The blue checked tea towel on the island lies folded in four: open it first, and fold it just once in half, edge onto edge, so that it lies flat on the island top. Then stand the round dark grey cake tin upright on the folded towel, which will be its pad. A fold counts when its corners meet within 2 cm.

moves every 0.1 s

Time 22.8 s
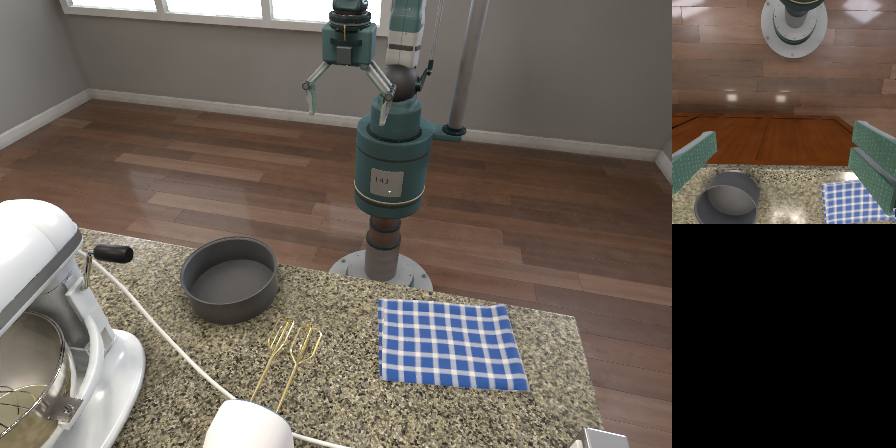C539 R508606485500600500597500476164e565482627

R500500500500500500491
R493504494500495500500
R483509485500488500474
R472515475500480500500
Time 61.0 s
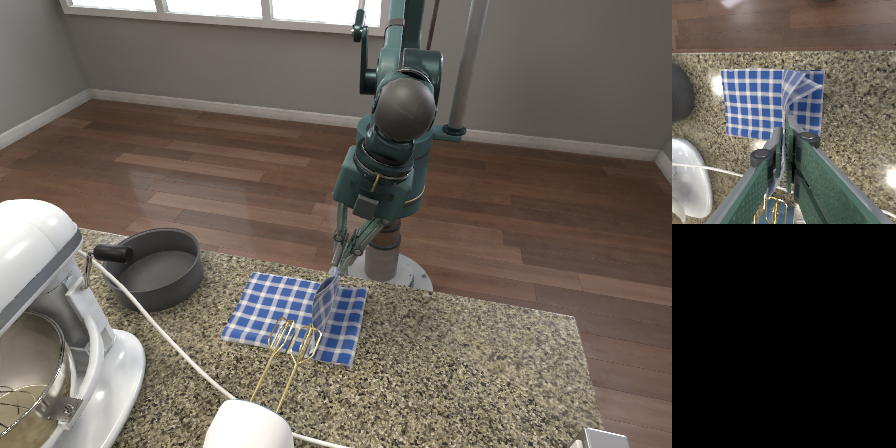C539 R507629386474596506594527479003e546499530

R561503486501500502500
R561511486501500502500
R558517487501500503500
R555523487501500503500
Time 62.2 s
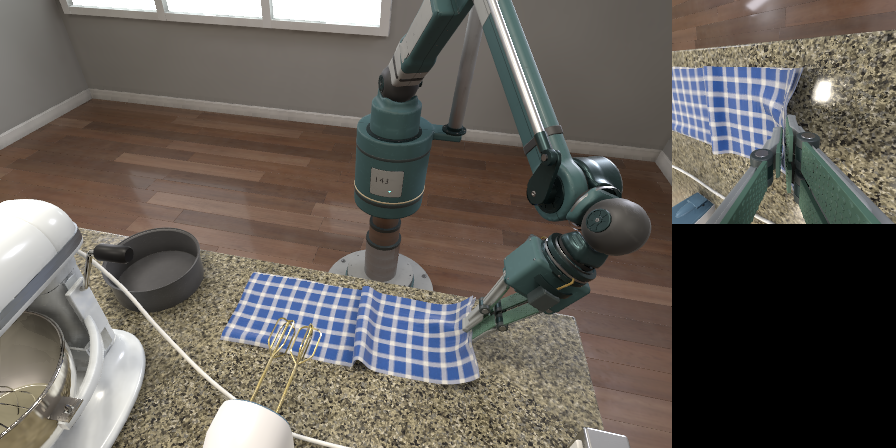C539 R569661372453588510586548481003e576522502

R518521496
R516519497500500500500
R514517497500500501500
R509510498
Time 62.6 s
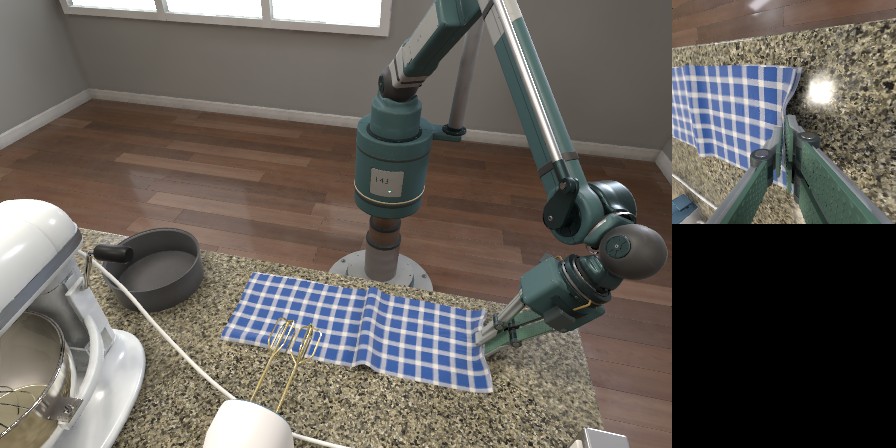C539 R576670371451586511584550481003e581528497

hold
hold
hold
hold
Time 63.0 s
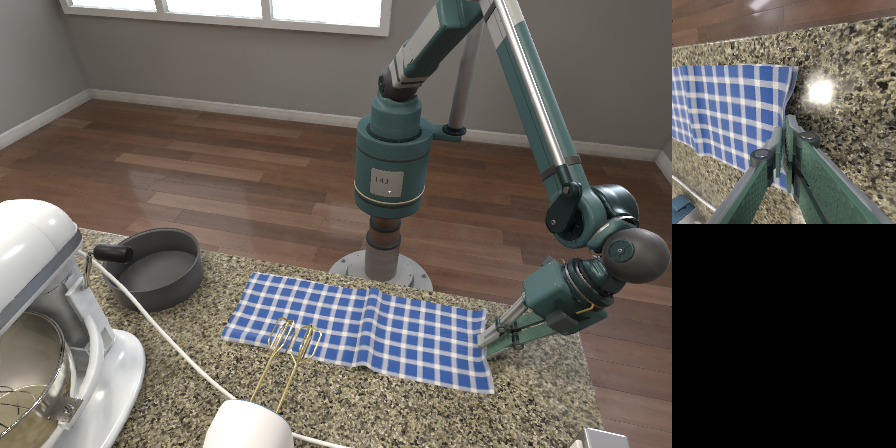C539 R577671370451586511584550481003e581529497

R500500500500500500528
hold
hold
hold
hold
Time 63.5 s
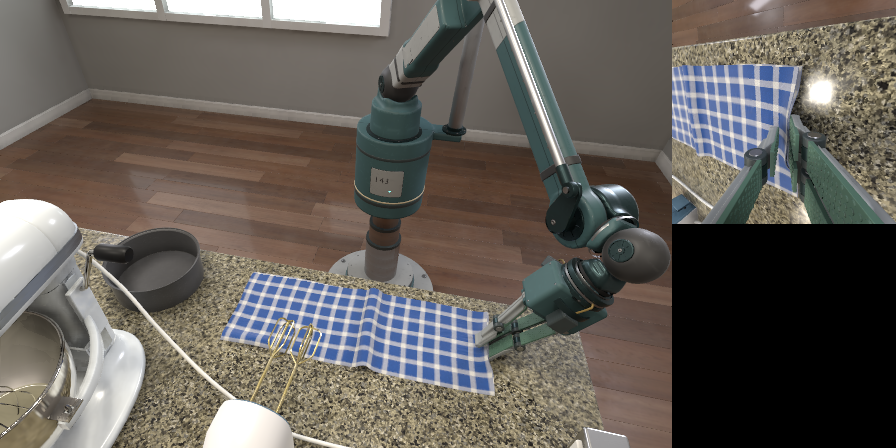C539 R577671370451586511584550481023e581529497

hold
R504497499
R513488497
R518480497500502499500
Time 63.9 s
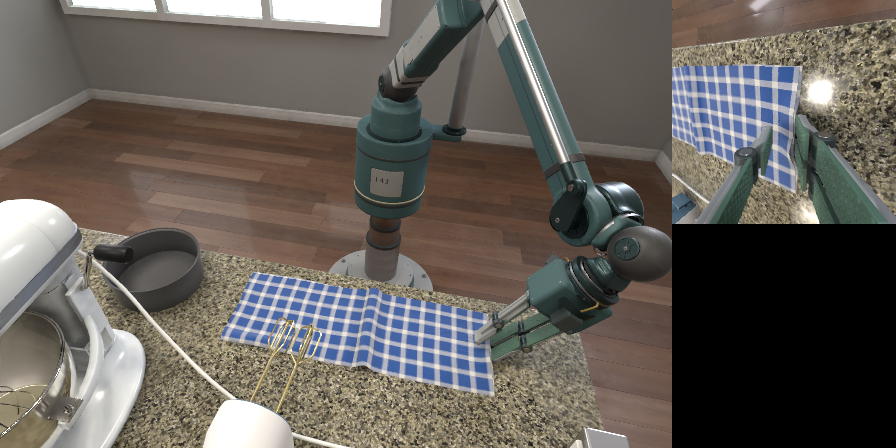C539 R579668370451586511584550481031e582528497

R517478501498506498500
R511482506496513497500
R505487510493521496500
R498493511491526495500
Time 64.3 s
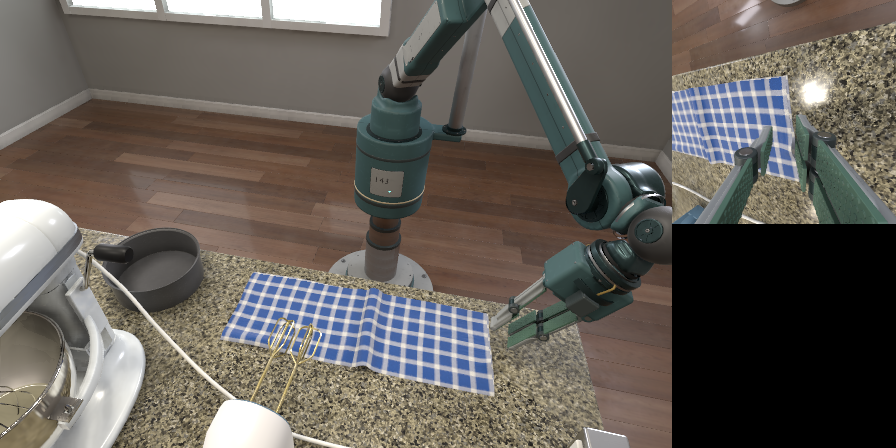C539 R584660372457589514581545462031e582525500

R495495514491528494500
R494495515492528493500
R494495516492529493500
R494495515491529494500
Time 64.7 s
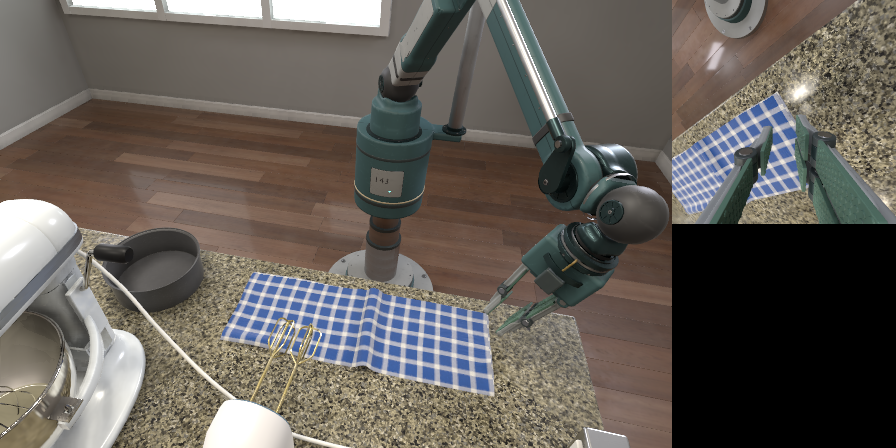C539 R582658378472594517559531426031e575518506

R493495515491528494500
R494495516491528494500
R493496515491528494500
R494496515492527494500
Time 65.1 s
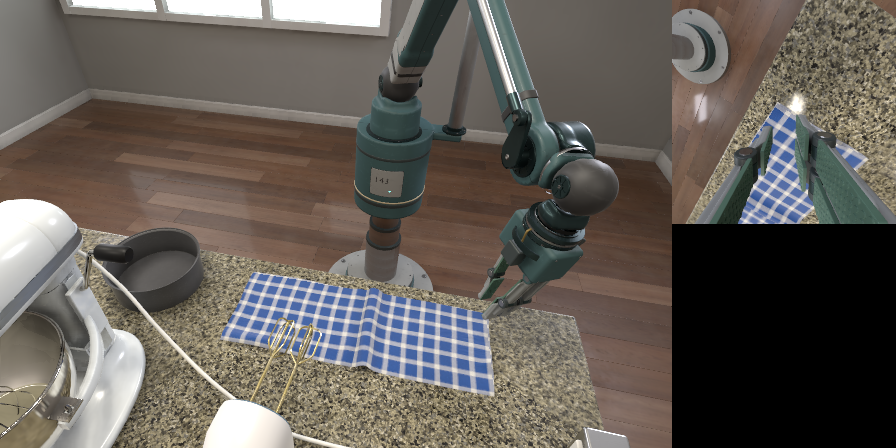C539 R580656385486598512523515404031e569509515

R494495514492528493500
R494498513492527494503
R495505513492524495500
R496513510494518496500
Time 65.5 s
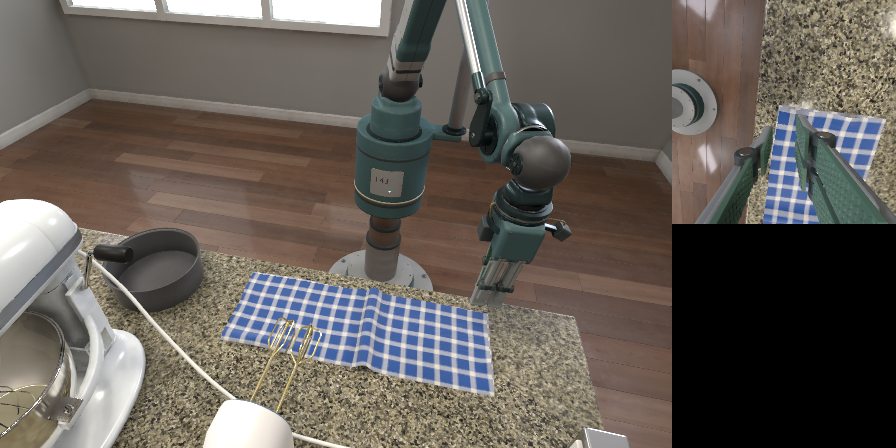C539 R577656391498600502484502401031e564502525

R497521506497509498500
R500522501
R500513499
R500503500
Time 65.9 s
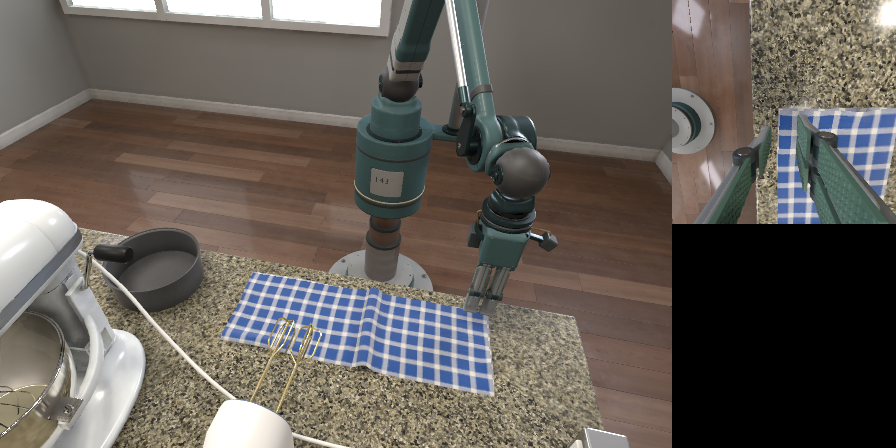C539 R576664392500600499476499403034e563503524

hold
hold
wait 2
R495507500
R491514500498501500500
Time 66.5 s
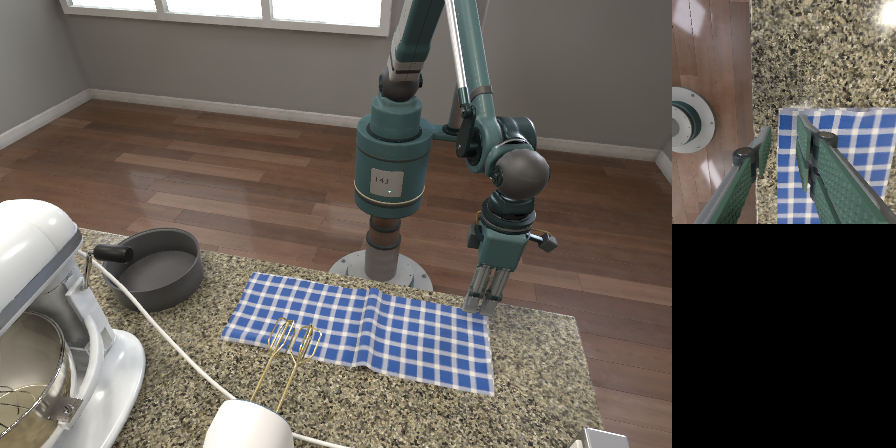C539 R576665392500600500476500403034e563503523

R491515500498502500500
R495512500499501501500
R497512499
R499510500500500500495
